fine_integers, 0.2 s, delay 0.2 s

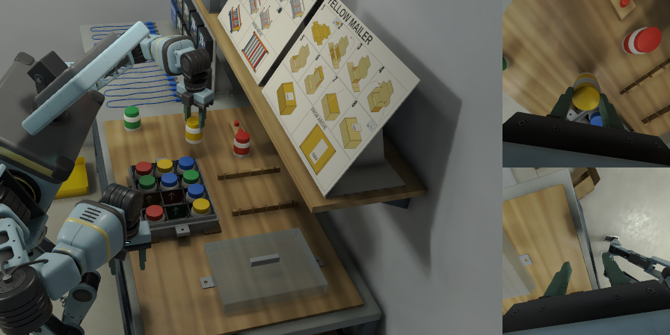R 347 -256 130, 0 0 -100, -94 -33 0, 57. L 436 345 158, 0 1 -100, 83 -56 0, 46. Base. Camera 600 -1199 1208, 1 78 -62, 100 4 8
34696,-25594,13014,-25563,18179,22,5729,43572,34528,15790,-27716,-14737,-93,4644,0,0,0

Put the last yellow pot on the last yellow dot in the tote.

34692,-25606,12989,-25560,18177,30,5729,40749,25378,18059,-27363,-15465,-35,3661,9,3,2
